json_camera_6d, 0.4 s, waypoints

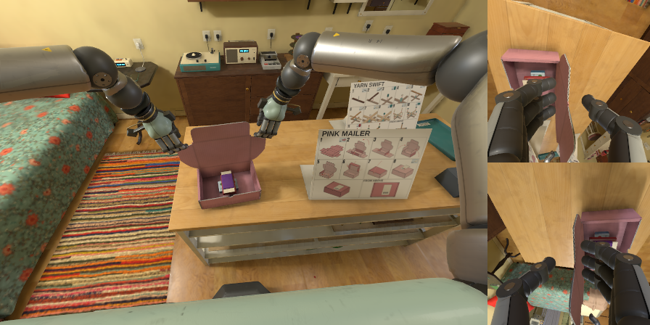R 66 -130 689, -33 48 81, 13 87 -47, 36, tips 0 -28 145, 23 25 147, 0 26 146, -23 26 146. L -233 -77 643, 23 39 89, -26 -86 45, 36, tips 0 28 145, 23 -26 147, 0 -26 146, -23 -26 147. Base. Head -5 50. Camera 1526, 0 -63 -77
{"right": {"position": [0.066, -0.130, 0.689], "rotation": [0.936, 0.053, 0.348, 0.125, 0.874, -0.470], "gripper": 0.036, "thumb": [0.000, -0.028, 0.145], "index": [0.023, 0.025, 0.147], "middle": [0.000, 0.026, 0.146], "ring": [-0.023, 0.026, 0.146]}, "left": {"position": [-0.233, -0.077, 0.643], "rotation": [-0.938, 0.331, 0.098, -0.256, -0.858, 0.446], "gripper": 0.036, "thumb": [0.000, 0.028, 0.145], "index": [0.023, -0.026, 0.147], "middle": [0.000, -0.026, 0.146], "ring": [-0.023, -0.026, 0.147]}, "base": [0.000, 0.000, 0.000], "head": [-0.081, 0.881]}

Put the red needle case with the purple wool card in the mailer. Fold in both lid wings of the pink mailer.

{"right": {"position": [0.065, -0.130, 0.689], "rotation": [0.936, 0.053, 0.348, 0.124, 0.875, -0.469], "gripper": 0.037, "thumb": [0.000, -0.028, 0.145], "index": [0.023, 0.026, 0.147], "middle": [0.000, 0.026, 0.146], "ring": [-0.023, 0.026, 0.146]}, "left": {"position": [-0.233, -0.083, 0.650], "rotation": [-0.933, 0.347, 0.095, -0.274, -0.856, 0.439], "gripper": 0.036, "thumb": [0.000, 0.028, 0.144], "index": [0.023, -0.027, 0.147], "middle": [0.000, -0.026, 0.147], "ring": [-0.023, -0.026, 0.147]}, "base": [0.000, 0.000, 0.000], "head": [-0.081, 0.881]}
